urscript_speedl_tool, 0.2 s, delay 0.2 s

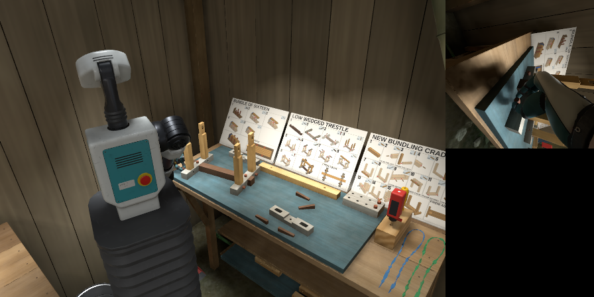R -278 911 1528, 58 73 -37, 54 0 84, 4, tips 17 33 124, 16 58 125, 7 45 63, -11 43 57, -22 42 51. Base. Camera 960, -3 47 88, 100 7 0

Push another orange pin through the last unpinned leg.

speedl(in_tool([-0.015, 0.000, 0.020, 0.00, 0.00, 0.00]), a=5)
rq_move(255)
set_thumb([0.000, 0.000, 0.000])
set_index([0.000, 0.000, 0.000])
set_middle([0.000, 0.000, 0.000])
set_ring([0.000, 0.000, 0.000])
set_little([0.000, 0.000, 0.000])
set_base([0.000, 0.000, 0.00])
